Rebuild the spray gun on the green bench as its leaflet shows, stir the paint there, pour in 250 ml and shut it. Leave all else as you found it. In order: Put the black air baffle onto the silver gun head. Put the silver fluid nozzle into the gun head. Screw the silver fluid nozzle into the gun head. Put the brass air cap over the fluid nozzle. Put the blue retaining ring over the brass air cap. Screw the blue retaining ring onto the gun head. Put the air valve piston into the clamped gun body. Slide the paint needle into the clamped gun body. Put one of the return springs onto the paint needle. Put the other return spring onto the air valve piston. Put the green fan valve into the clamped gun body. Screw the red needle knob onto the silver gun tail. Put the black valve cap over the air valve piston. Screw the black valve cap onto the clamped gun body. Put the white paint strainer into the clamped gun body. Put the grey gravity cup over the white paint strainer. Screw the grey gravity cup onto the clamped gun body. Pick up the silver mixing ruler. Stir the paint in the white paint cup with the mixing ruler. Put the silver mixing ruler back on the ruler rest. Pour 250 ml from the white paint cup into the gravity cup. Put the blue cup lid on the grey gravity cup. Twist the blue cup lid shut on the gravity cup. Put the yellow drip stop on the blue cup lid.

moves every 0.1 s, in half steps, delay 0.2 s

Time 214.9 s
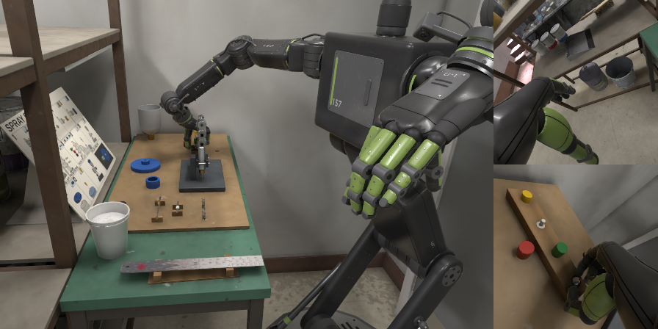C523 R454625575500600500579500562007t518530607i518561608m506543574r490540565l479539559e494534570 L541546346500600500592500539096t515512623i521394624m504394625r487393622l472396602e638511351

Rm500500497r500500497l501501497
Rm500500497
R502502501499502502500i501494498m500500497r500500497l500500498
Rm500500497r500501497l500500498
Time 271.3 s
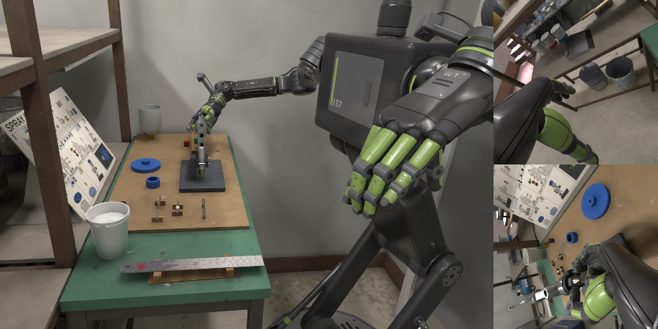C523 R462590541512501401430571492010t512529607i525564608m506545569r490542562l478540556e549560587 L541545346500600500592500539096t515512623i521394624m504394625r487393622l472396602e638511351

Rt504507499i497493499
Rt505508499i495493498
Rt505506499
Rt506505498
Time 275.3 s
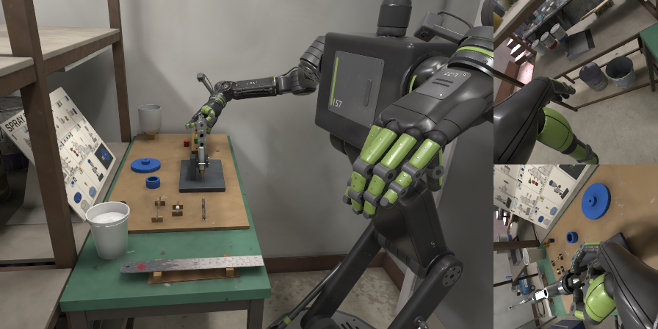C523 R462590541512501401430571492008t507530607i529562608m506545569r490542562l478540556e549560587 L541545346500600500592500539096t515512623i521394624m504394625r487393622l472396602e638511351

Rt505508498i495493497
Rt506505499i496494498
hold
Rt507504498i496495497
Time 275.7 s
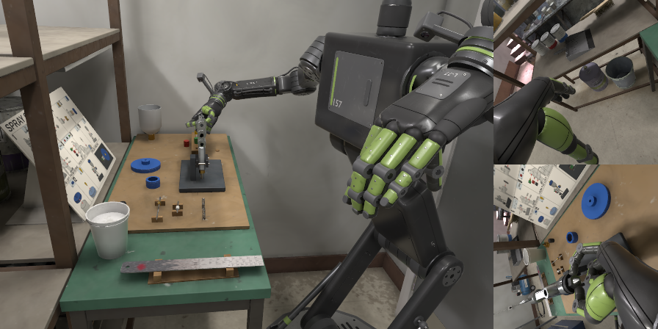C523 R462589541512501401430571492002t507534607i528559608m506545569r490542562l478540556e549560587 L541545346500600500592500539096t515512623i521394624m504394625r487393622l472396602e638511351

Rt507504497i495495496
Rt508505497i494495496
Rt508505497i495494497
Rt507505497i495493497
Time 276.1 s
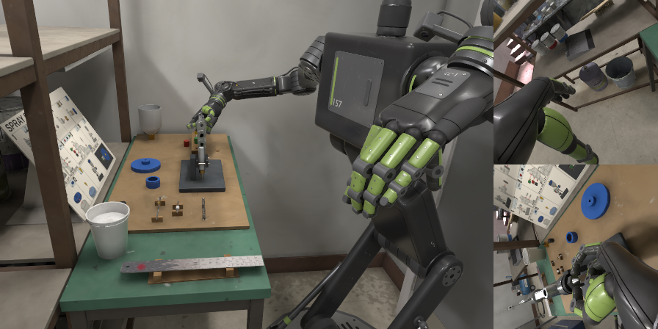C523 R462590541512501401430571492005t511533608i525561609m506545569r490542562l478540556e549560587 L541545346500600500592500539096t515512623i521394624m504394625r487393622l472396602e638511351

Rt506506497
Ri499493497
Rt502499499i500501499
Rt502498499i500504499
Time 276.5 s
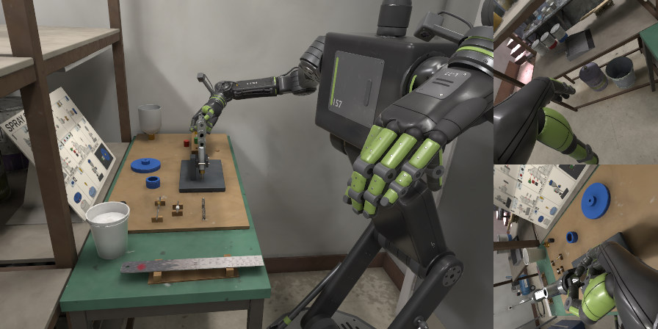C523 R462590541512501401430571492006t518531608i518561609m506545569r490542562l478540556e549560587 L541545346500600500592500539096t515512623i521394624m504394625r487393622l472396602e638511351

Rt501498499i500504499
Rt496499500i504503500
Rt490500500i508500500
Rt487502500i511497500
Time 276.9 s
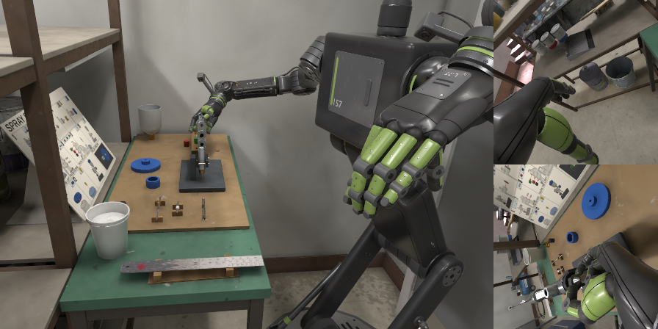C523 R462589540512501401430571492010t520529607i518565608m506545569r490542562l478540556e549560587 L541545346500600500592500539096t515512623i521394624m504394625r487393622l472396602e638511351

Rt491503500i508495500
Rt497504499i503494499
Rt502507499i497493498
Rt505508499i495492498
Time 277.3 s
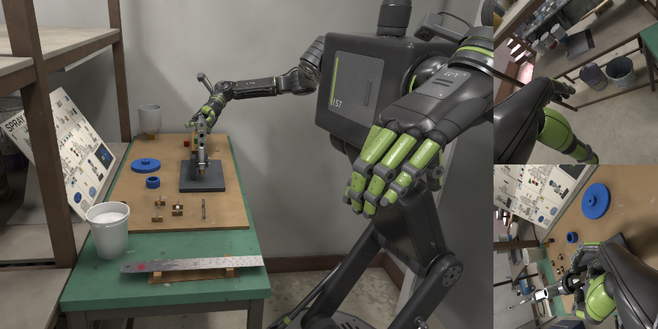C523 R462590541512501401430571492007t507531607i530561608m506545569r490542562l478540556e549560587 L541545346500600500592500539096t515512623i521394624m504394625r487393622l472396602e638511351

Rt506506499
Ri496494498
Rt506505498i495495497
Rt507505497
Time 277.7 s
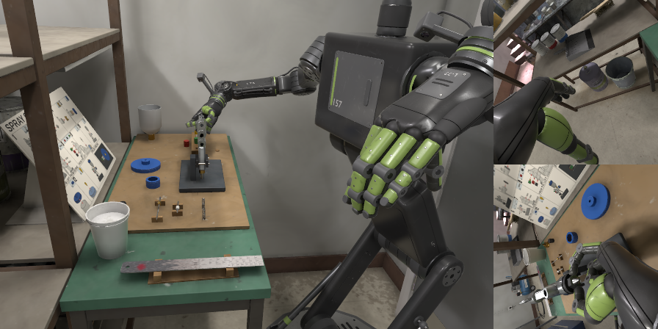C523 R462590541512501401430571492003t508534608i528559609m506545569r490542562l478540556e549560587 L541545346500600500592500539096t515512623i521394624m504394625r487393622l472396602e638511351

Rt508505497i495495496
Rt508505497i495494496
Rt507505496i495494496
Rt506506496
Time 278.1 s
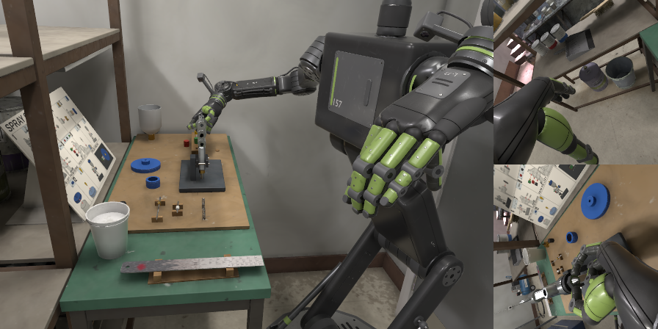C523 R462590541512501401430571492005t512532608i524561609m506545569r490542562l478540556e549560587 L541545346500600500592500539096t515512623i521394624m504394625r487393622l472396602e638511351

Rt505506497
Rt502499499i499500499
Rt502498500i499503500
Rt501497500i499504500
